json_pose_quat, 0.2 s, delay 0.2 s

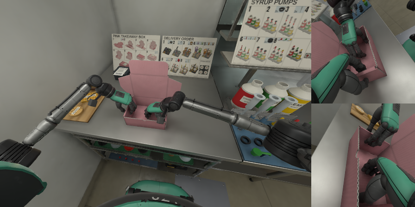R 446 69 17, 0 0 -100, 41 91 1, 60, tips 15 8 124, 21 83 125, 4 83 125, -12 85 122, -28 87 110. L 454 214 56, 1 0 -100, -16 99 -1, 13, tips 16 -36 122, 23 -62 126, 6 -65 125, -10 -41 61, -22 -40 55. Base. Head 7 42. Camera 117 16 508, 67 9 -73, 12 -99 -1
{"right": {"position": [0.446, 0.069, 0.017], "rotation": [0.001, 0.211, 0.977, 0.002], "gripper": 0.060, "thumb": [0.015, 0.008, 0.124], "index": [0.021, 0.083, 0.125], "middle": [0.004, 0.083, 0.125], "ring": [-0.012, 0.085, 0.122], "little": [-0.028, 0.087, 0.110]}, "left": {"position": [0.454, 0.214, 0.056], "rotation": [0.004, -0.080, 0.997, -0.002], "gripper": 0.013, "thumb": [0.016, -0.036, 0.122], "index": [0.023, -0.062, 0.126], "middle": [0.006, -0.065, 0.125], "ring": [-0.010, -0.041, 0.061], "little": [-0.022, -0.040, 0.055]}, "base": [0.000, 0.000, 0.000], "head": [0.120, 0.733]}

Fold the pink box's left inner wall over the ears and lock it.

{"right": {"position": [0.445, 0.067, 0.003], "rotation": [0.000, 0.212, 0.977, 0.001], "gripper": 0.058, "thumb": [0.015, 0.011, 0.125], "middle": [0.004, 0.083, 0.126]}, "left": {"position": [0.456, 0.214, 0.055], "rotation": [0.004, -0.080, 0.997, -0.003], "gripper": 0.000, "thumb": [0.017, -0.045, 0.119], "index": [0.022, -0.050, 0.123], "middle": [0.006, -0.054, 0.121], "ring": [-0.011, -0.041, 0.061], "little": [-0.021, -0.040, 0.055]}}
